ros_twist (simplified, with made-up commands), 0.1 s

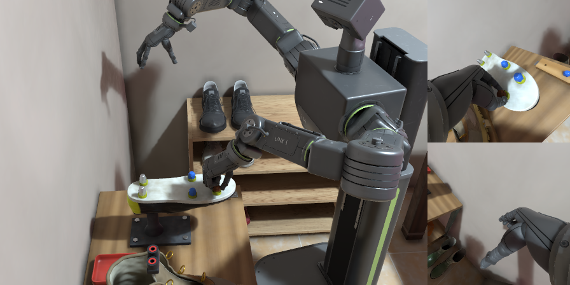R 492 -315 308, 0 0 -100, 100 0 0, 81, tips 13 -10 103, 18 89 104, 3 90 105, -11 90 102, -24 88 86. L 437 117 178, -1 0 -100, -92 38 1, 5, tips 13 -27 104, 13 -52 105, 5 -37 61, -9 -34 54, -18 -33 49. Base. Camera 692 971 963, -22 -77 -59, -96 28 0

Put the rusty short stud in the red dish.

right_twist: {linear: {x: 0.000, y: 0.000, z: 0.000}, angular: {x: 0.00, y: 0.00, z: 0.00}}
right_gripper: {position: 0.081}
right_thumb: {thumb_x: 0.000, thumb_y: 0.000, thumb_z: 0.000}
right_index: {index_x: 0.000, index_y: 0.000, index_z: 0.000}
right_middle: {middle_x: 0.000, middle_y: 0.000, middle_z: 0.000}
right_ring: {ring_x: 0.000, ring_y: 0.000, ring_z: 0.000}
right_little: {little_x: 0.000, little_y: 0.000, little_z: 0.000}
left_twist: {linear: {x: 0.001, y: 0.002, z: 0.003}, angular: {x: -0.02, y: -0.04, z: 2.09}}
left_gripper: {position: 0.000}
left_thumb: {thumb_x: 0.000, thumb_y: 0.000, thumb_z: 0.000}
left_index: {index_x: 0.001, index_y: 0.013, index_z: -0.005}
left_middle: {middle_x: 0.001, middle_y: -0.002, middle_z: -0.011}
left_ring: {ring_x: 0.000, ring_y: 0.000, ring_z: 0.000}
left_little: {little_x: 0.005, little_y: 0.000, little_z: -0.009}
cmd_vel: {linear: {x: 0.000, y: 0.000}, angular: {z: 0.00}}
